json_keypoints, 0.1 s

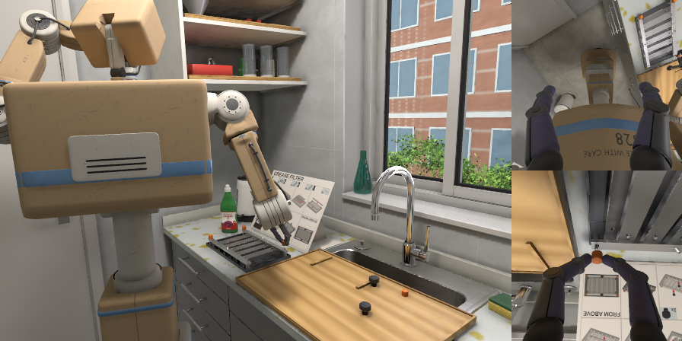R 250 -489 68, 14 -36 -92, 93 37 0, 13, tips 0 -15 146, 0 15 146. L 284 14 504, 0 0 -100, 0 -100 0, 126, tips 0 75 146, 0 -74 147. Base. Camera -926 -156 552, 97 -19 -17, -20 -98 -4
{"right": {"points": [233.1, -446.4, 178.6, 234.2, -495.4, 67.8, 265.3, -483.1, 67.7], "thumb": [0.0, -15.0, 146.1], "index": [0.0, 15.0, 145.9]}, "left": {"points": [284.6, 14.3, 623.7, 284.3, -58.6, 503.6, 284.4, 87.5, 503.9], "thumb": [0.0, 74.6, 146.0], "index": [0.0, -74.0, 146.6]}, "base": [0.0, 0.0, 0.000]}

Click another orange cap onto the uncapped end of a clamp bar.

{"right": {"points": [231.8, -447.4, 172.9, 239.2, -494.0, 62.1, 257.8, -486.6, 62.0], "thumb": [0.0, -10.4, 144.6], "index": [0.0, 8.6, 144.1]}, "left": {"points": [284.3, 14.2, 623.7, 284.2, -58.5, 503.5, 284.2, 87.6, 503.9]}}
